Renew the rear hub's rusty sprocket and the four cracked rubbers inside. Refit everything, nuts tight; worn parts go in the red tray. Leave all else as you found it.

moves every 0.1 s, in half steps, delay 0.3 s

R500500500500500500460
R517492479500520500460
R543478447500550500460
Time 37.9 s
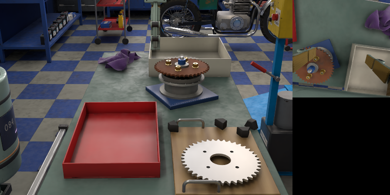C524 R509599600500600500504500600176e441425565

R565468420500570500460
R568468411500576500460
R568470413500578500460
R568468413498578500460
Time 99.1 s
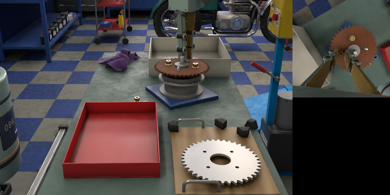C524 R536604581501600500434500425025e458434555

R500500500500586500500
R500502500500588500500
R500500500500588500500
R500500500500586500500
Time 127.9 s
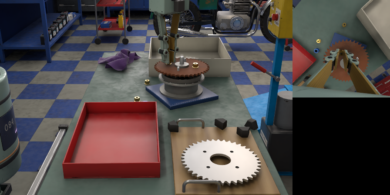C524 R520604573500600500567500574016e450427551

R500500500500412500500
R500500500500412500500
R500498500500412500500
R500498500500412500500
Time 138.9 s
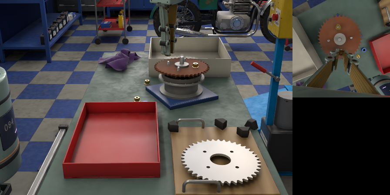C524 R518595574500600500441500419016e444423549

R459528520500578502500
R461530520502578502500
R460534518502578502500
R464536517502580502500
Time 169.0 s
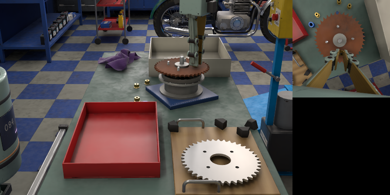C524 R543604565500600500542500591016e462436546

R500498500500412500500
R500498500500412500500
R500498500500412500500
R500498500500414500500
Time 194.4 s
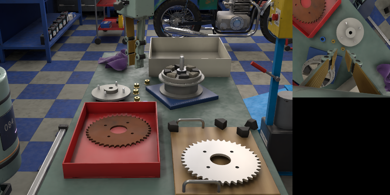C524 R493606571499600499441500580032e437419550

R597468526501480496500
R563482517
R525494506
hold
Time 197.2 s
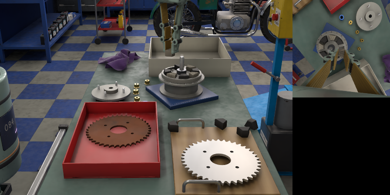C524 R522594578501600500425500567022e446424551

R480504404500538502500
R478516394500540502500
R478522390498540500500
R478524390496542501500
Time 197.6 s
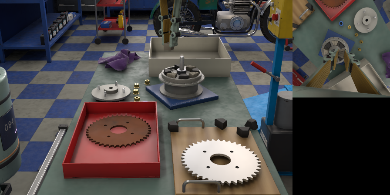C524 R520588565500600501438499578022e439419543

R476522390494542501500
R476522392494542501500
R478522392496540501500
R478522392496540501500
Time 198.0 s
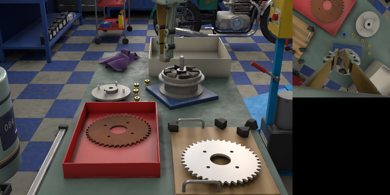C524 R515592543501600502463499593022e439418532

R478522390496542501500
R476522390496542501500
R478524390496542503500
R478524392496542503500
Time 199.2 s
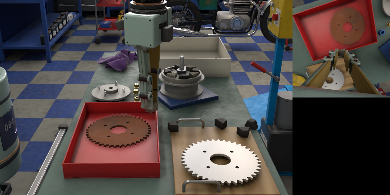C524 R501606479501600502545498589022e441420498

R486544417496530501500
R488562443496520501500
R496578472
R499580490
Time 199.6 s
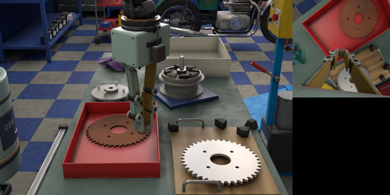C524 R496612456500600502570498571022e443426481

R500566502
R500548502498500498511
R500524502
hold
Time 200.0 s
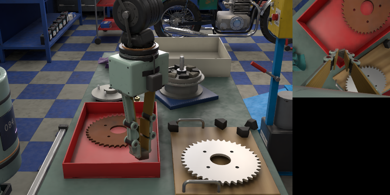C524 R496627453499600501573500568022e453435474

hold
hold
hold
R502474500
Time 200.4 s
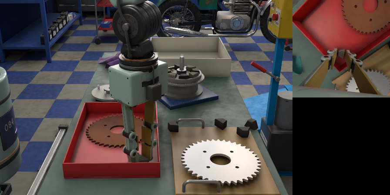C524 R496630453500600500573500568034e455437473

R502448500
R502430502
R509436507500500500504
R534454525500504502500
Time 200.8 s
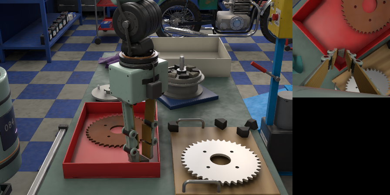C524 R496625453500600500573500568034e452433475

R559470546500506502500
R580490561500508502500
R585498566500508500500
R587502568500508498500
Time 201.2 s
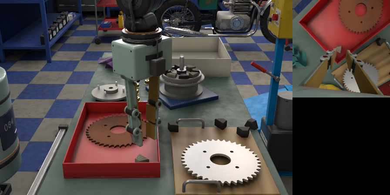C524 R502615457500600500575500566038e448428482

R589504568502508498500
R587502568502510498500
R587502568502510498500
R587504568502508498500
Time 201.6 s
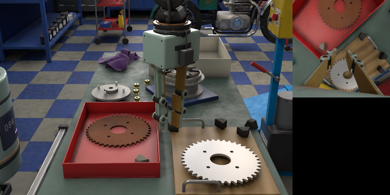C524 R519615471499600499579501562038e457432491

R587502566504508497500
R587504568504508497500
R589502568503508495500
R587502568501508496500
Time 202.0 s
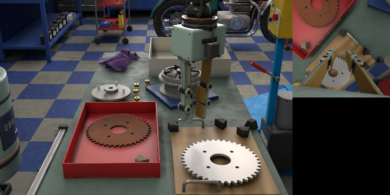C524 R535615483498600499582502557038e464437498

R582502563501508496500
R553504541
R520502515
hold
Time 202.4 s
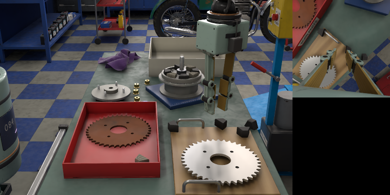C524 R555615498498600499586502551038e475445508

hold
hold
hold
R498526500500502500500
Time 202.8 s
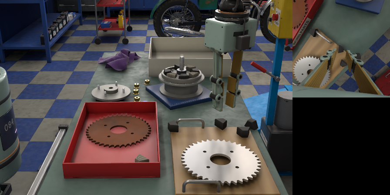C524 R557615500500600500586501551038e476446509

R498550502
R500556502
R500540502
R500528500
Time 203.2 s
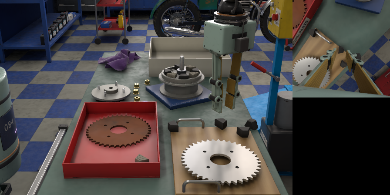C524 R557620500500600500586500550038e478448509

R500530500
R500518500
hold
hold
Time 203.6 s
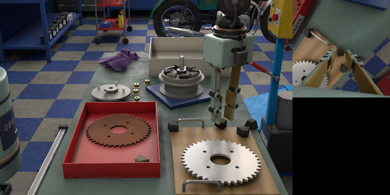C524 R557628500499600500586501550037e482453508

R500500500500500500476
hold
hold
hold
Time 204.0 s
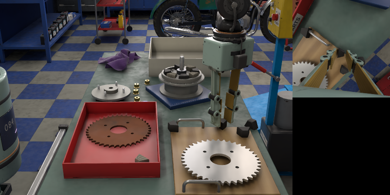C524 R557628500500600500586500550038e482453508

hold
hold
hold
hold
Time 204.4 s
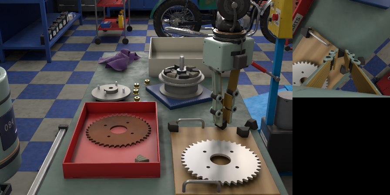C524 R557628500500600500586500550022e482453508

R498472500
R497444507500502500500
R486426530500512500500
R476436556500526500500
R463446580500536502500
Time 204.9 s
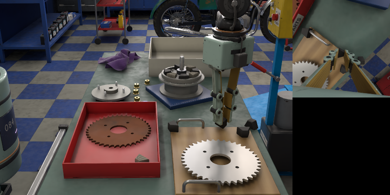C524 R557623501500600500587500550022e479450509

R457450591500542502500
R456456598502544502500
R456456598502544502500
R456454598503544504500
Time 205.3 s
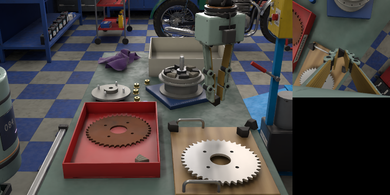C524 R551612513501600499595499533022e472442515

R456456598503544504500
R458456599503546504500
R456456600504546501500
R454456598504544501500
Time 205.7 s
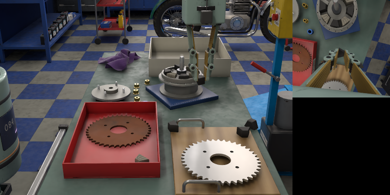C524 R541602535501600498600499497022e460431530

R454456598504544501500
R454468602503544504500
R455484604503544504500
R458514597503544504500
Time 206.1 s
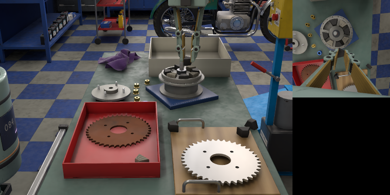C524 R532593555502600499594498466022e449424539

R464542582504544501500
R478568554504530501500
R488578526504516501500
R497554507
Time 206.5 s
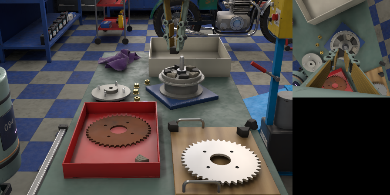C524 R524594574501600498579498439022e445424550

R500522500
hold
hold
hold
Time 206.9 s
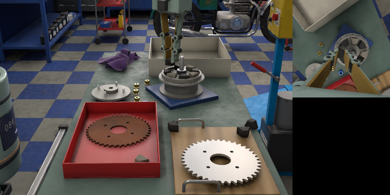C524 R522604577500600500574500433022e451429553

hold
R500510500
R500520502
R500526502
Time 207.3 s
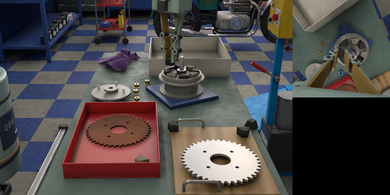C524 R522604577500600500574500433022e451429553

R500526500
R498522498
R498518498
R498514498
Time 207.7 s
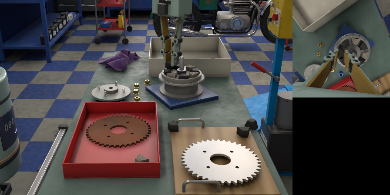C524 R522609578500600500574500433022e454431554

R500516498
R502512498
hold
hold
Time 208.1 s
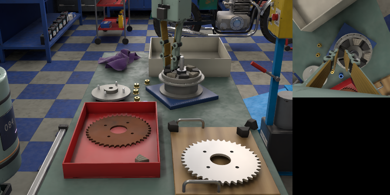C524 R522612578500600500574500433022e455432555

R500502498498500500510
R500502498498500500507
hold
hold
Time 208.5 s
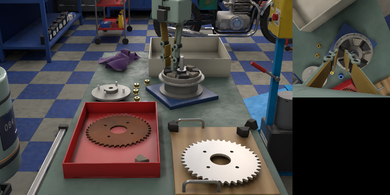C524 R522613578500600500574500433022e456433555

hold
R500492500
R500476500
R500454502
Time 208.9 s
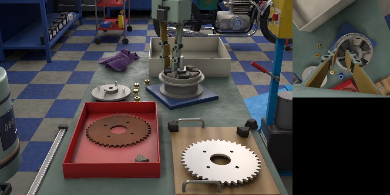C524 R522612578500600500574500433031e456433555

R500438502
R498432500
R502434498
R513438490
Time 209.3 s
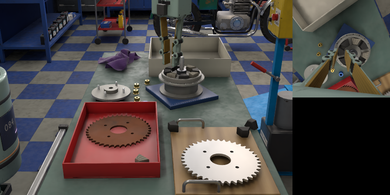C524 R522604578501600500574499433029e451428553

R527448478500500502503
R550478454
R571508437
R582530427
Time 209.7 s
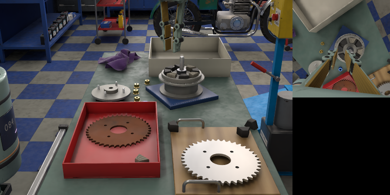C524 R524592576501600500574499433029e445423550

R577530432
R548520454
R521510481
hold
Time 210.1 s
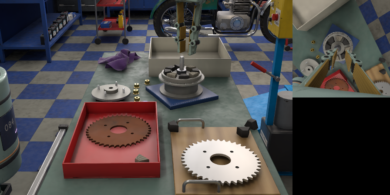C524 R539595563499600501574501433032e455430543

hold
R500528500
R498554502
R500572502
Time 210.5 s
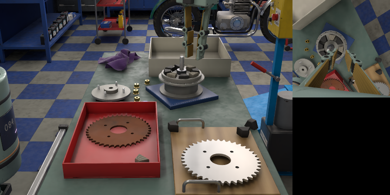C524 R542596560499600500574501433032e457431542

R500566500
R500550500
R500536500
R500518500
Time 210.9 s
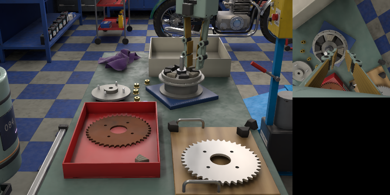C524 R542608560500600500574500433032e464436544

R498506500500500498482
hold
R498502500
R500502500
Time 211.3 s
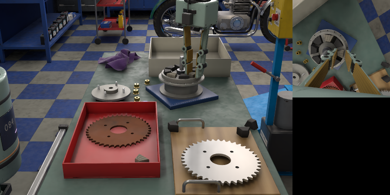C524 R542612560500600500574500433032e466438544

hold
hold
R500476500
R500452500
R500434500
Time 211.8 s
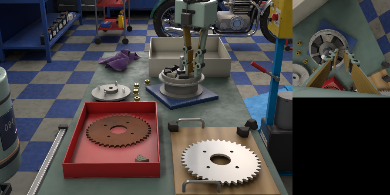C524 R541612561500600500574500433022e466438544

R500436500
R500438500
R500438498
R499440496
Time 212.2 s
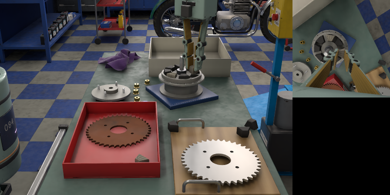C524 R541603561501600500574499433022e459433543

R492444487500498502500
R475466457500490502500
R457492426500482502500
R445514403500476500500
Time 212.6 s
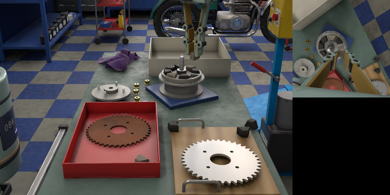C524 R541592560501600500574499433022e454429542

R443518399500476502500
R443522399498478502500
R445524399496478503500
R443524399496478503500
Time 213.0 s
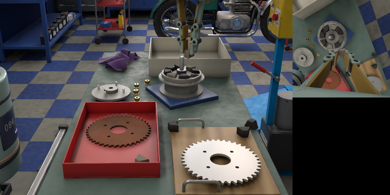C524 R534589547501600501581500442022e448423534

R443524399496476501500
R443526399496476503500
R443524399496478503500
R445524399496478503500
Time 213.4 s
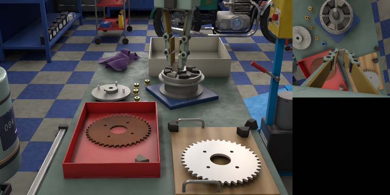C524 R521594524501600502590500457022e443419521

R443524399496478503500
R441524400496476501500
R443526399494476501500
R442524397494478503500
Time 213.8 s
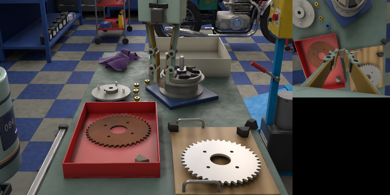C524 R510598506501600502596500471022e440418512

R445524399494478503500
R444524397496478503500
R443526399496476503500
R443526399496478503500
